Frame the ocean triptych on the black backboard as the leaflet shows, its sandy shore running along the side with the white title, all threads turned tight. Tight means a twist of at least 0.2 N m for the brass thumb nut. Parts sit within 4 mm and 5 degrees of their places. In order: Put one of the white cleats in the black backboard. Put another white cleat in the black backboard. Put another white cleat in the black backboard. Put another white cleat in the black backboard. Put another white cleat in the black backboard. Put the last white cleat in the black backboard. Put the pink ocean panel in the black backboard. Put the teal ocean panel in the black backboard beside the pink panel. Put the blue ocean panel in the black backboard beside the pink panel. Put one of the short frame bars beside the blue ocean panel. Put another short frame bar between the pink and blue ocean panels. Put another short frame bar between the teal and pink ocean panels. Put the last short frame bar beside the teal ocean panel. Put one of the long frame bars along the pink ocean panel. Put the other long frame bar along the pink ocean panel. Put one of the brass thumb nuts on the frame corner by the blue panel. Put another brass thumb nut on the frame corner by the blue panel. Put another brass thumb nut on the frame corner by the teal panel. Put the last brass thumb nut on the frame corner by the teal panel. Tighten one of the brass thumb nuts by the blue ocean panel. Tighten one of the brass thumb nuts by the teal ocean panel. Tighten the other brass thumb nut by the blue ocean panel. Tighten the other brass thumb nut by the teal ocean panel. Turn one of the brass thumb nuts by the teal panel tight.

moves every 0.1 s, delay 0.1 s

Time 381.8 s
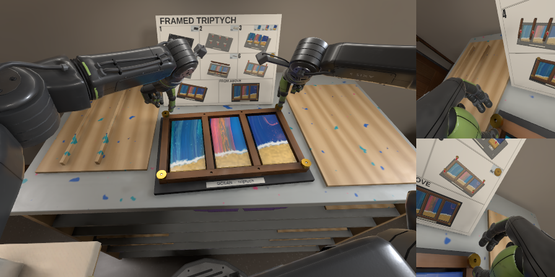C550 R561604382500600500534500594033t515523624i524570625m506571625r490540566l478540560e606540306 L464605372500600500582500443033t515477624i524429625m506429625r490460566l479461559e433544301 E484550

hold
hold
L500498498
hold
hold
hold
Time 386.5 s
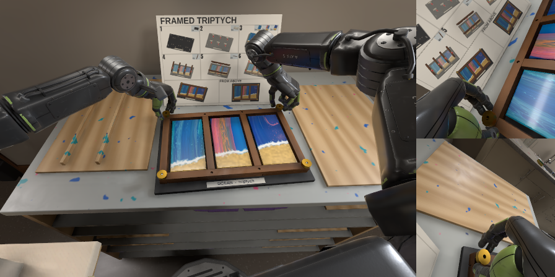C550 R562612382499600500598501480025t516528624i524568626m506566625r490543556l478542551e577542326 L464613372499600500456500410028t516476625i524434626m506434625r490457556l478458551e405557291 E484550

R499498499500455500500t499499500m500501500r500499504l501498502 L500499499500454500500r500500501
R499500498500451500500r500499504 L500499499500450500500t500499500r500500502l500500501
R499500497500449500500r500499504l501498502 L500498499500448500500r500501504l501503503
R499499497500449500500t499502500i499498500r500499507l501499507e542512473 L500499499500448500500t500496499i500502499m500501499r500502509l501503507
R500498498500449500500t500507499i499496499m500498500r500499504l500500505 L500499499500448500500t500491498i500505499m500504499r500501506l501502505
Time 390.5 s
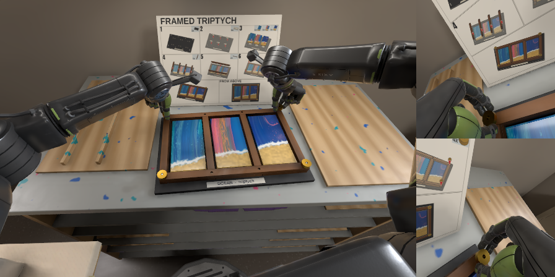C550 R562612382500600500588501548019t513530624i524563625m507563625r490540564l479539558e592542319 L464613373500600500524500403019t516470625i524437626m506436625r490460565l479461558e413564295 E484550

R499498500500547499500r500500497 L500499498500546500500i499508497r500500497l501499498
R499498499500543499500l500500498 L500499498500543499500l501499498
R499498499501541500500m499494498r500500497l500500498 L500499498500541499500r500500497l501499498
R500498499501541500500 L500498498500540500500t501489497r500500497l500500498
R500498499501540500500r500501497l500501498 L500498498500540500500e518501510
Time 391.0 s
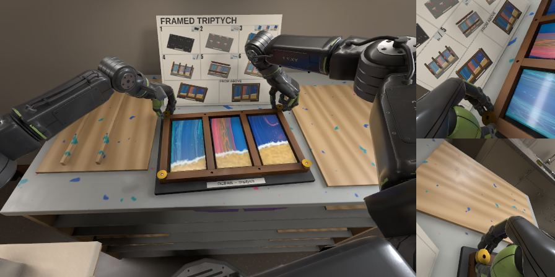C550 R562612382500600500594500466018t513530624i524563625m506564625r490540560l479540554e575547327 L464613372500600500443499418017t515469624i525437625m506436625r490460560l479460555e406566291 E484550

R499497499500529500500t502506499i500497499m500497499r500500499l500500499 L500498498500529499500t501494498i499504499m500503499r500500499
R499498499500510501500t500499500i500499500m501500500r500500501l500500501 L500498498501510499500t500499500i500499500m500501500r500500502l500500501
R499498499501490501500t500498500i500502500m501502500 L500498498500489500500t500502500i500497500m500498500r500500502e494497497
R499498498501474500500t500496500i500503500m500503500e514488496 L499499498500473500500t500503500i500495500m500495500
R499498498500465500500r500500501 L500499498500464500500m500496500
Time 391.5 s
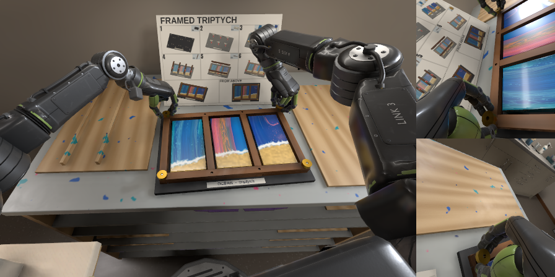C550 R562612382499600500578500437021t513529624i524565626m507565626r491540559l479540554e569550329 L464613372500600500420500441020t514471624i525436625m506436625r491460560l479460554e410566292 E484550

R499498499500461500500 L500499499500461500500i500498500e495504496
R500499499500460500500 L500499499501460499500i500499500r500500502l500500502e504519499
R500499498500459500500i500501500 L500499499501457499500t500501500e511519502
R500499498500454500500t501499500r500500502l500500502 L500498499500453500500
R499499498500450500500t502499501i500501500r499501503 L500498499500450500500i499499500r500500502l500500502e527496514
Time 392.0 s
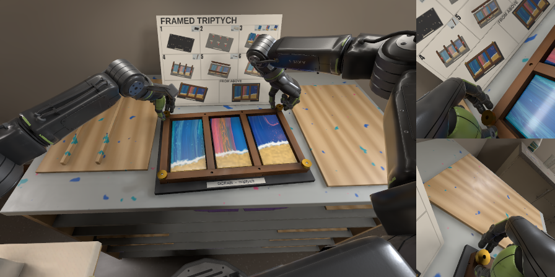C550 R562612382500600500600500506026t513526624i524567626m506568626r491540560l479540554e582542324 L464613372500600500480500402026t515473624i524432625m506432625r491460562l479460556e408569291 E484550

R500499498500450500500r500500504 L500499500500448500500
R500499498500450500500t502502500i500498500m500499500r500500504l500499504 L499499500500448500500t501498500i499501500m500501500r499500503l500501503
R499499498500449500500t501507499i499495499m500496499r500500502l501499502 L500500499500448500500t501494499i500503499m500503499r499500501l501501501e550494516
R499498498500458500500t501506500i500494500m500495500r500500502l501499503 L500499498499458501500t500496500i500504500m500505500r500500502l501501502e544485513
R500498499500482500500t500504500i500495500m500495500 L499498498499481501500t500497500i500504500r500500501
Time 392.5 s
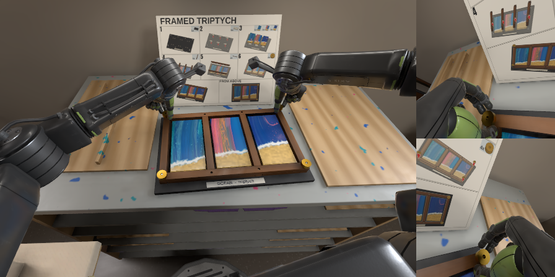C550 R561612382500600499553500585024t515528624i524566625m506567625r490540565l478539558e602542311 L464613373501600501569500427024t515472624i523433625m506433625r490460565l478461559e426568299 E484550

R499498499500509500500t499500500i500500499m501500500l500500501 L498499498500507501500t500502500m500499500l500500501e494493500
R498498499500532500500t500506498i499499499m500499499r500500499l500500499 L497500498500531500500t500499500i500499500m500502499
R498499500500546500500t501511497i499497499m500497498r500500497l500500497 L498500498499546500500t500494498i500501499m500503498r500500499l500500498
R499498500501551500500t502513496i499495499m499495498 L499499498499551500500t501488497i499504498m500506498r500500497e458499486
R500498500501552500500t503512497i499494499r500500497l501500497e460501526 L500499498500551500500t501488497i499505499l501500497
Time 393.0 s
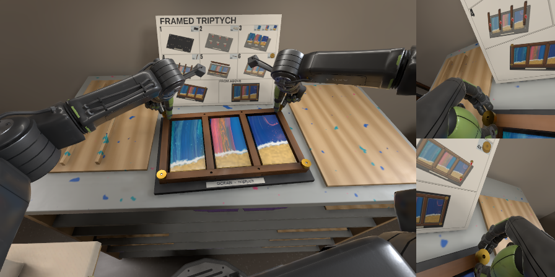C550 R561612382500600499571501571020t514530624i523564625m506564625r490540565l479539558e597542315 L463613373500600500550500414021t515471624i524435625m506435625r490460566l479461560e420565297 E484550

R500498500500551500500t504512497i499493498m500494498r500500497l501501497 L500498498500551500500t500490497m500505498r500500497
R500498500500549500500 L500498499500549500500r500500497l501499497
R500498500500545500500r500500497l500500498 L500499499500545499500m500506498
R500497499500542500500r499500497l500500498 L500498499501541499500t499491498r500500497l500500498
R500497499500541500500 L500498499501540499500r500500497l500500498
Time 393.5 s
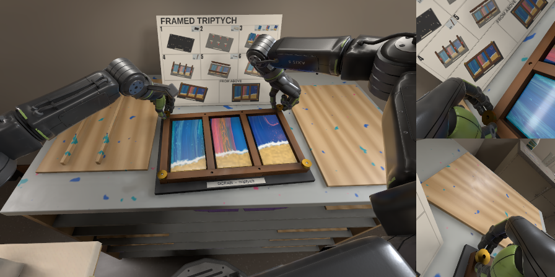C550 R562612382499600500599501488018t514530624i523563625m506564625r491540561l479540554e579545325 L464613372499600499463499407018t516469623i523436625m506435624r490460561l479460555e406565291 E484550

R499498500501541500500 L500498499500540500500
R499498499501537500500r500501498l500501499 L500499498500537500500t499490497r500499498l500499498e520500511
R499497499500523500500 L500499498501524499500
R499497499500509500500 L500498498501509500500
Rt505512497r500501499l500501499 Li500503499r500499499l500499499
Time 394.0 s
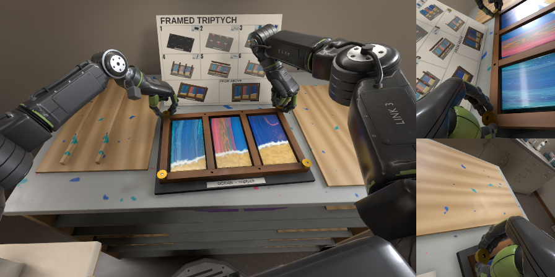C550 R562612381500600499572500430018t514531624i524564625m507564625r490541557l479540552e567550329 L464613372501600500414500448018t516470624i523436625m506436625r490460558l479460552e411566293 E484550

L500498498500500500500t499494498i500501499m500503499
R499498499500499500500t503509498i499495499m499495498 Lt499495499m500502500
R500498499500496500500t500503499i500498499m500498499 L500499498500496500500t500498500i500501500m500501500
R500498499501491500500t499499500i500501500m500501500r500499500l500499501 L500499499500490500500t500501500i500499501m500499500r500501501l500501501
R500499499501479500500t499497500i500503500m501503500 L499500499500479500500t501503500i500497501m500497500
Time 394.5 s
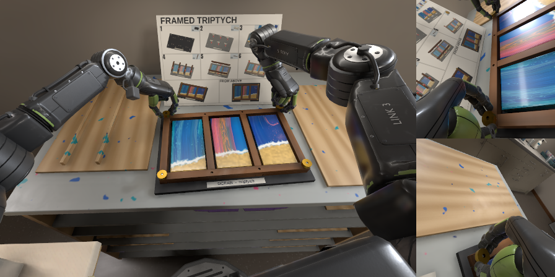C550 R562612381500600499572499431019t515531624i524565626m506564625r490541557l478541551e567550329 L464613372500600500415500448020t515470624i523436624m506435625r490459557l478459552e411566293 E484550

R500499499500468500500t499496500i500503500m500504500 L499500499500468500500
R500498499500462500500t500497500 L500499498500462500500e490498495
R499498498500459500500t500498500i500501500m500501500r500500501l501500501 L500498498500459500500t500501500r500500502l501500501e499511497
R499499498500458500500t501499500r500499503l501499504 L500499498500457500500i500499500r500500504l501502503e509519501
R499499498499455500500t501499500r500500505l501499503e528488486 L500499499501454499500t499501500r500501504
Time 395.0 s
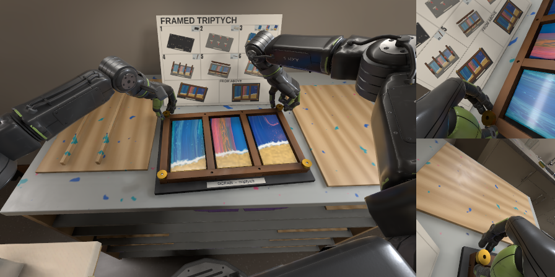C550 R562612382500600500599500483027t514527624i524568625m506569625r490540557l478540552e578545326 L464613372500600499457499409025t516473624i523433626m506432625r491460558l478460553e406567291 E484550

R500499498499452500500r500500504 L500499500501450499500i500499500m500499500r500500502l500501505
R500498498500449500500r500500502l500500502 L500498500500448500500r500500502e533495516
R500499498500450501500r500500505l500500504 L500499499499448500500i500501500m500501500r499499504l500499504
R499499498500449501500t500504499i500497499m500497499r500500504 L500498499500448500500t500496499i500503499m500503499l500500501
R499499498500451500500t500503500i500496500m500496500 L500500498499450500500t500497500i500504500m500503500l500500501e550487515
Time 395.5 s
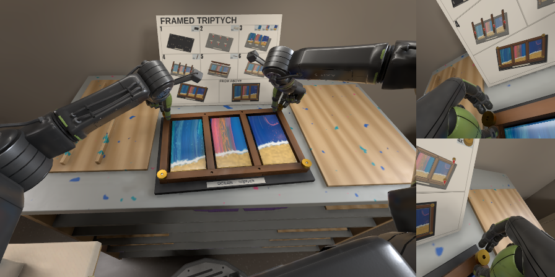C550 R561612382500600499574501567028t515526624i524568625m507568625r490540563l479539557e597541315 L464613373501600500546500411027t515474624i523432626m506432625r490460563l479461559e419569296 E484550

R499498498501472500500t500504500i500495500m500495500 L499500498499471501500t500496500i500505500m500505500r500500501
R499498499501497500500m500496500 L498498498500496501500i500499500m500499500e505489503
R499498500500523500500t500499500m500499500 L497500498499522500500t500497501e478496496
R499498500500542500500t500504499m500498499 L498500498499541500500t500498499i500503499m500503499
R498498500500550500500t502510498i499497499m499496499r500500498l500500498e462495528 L498499498500550500500t500493498i500506499m500506499r500500498l501500498e456500486
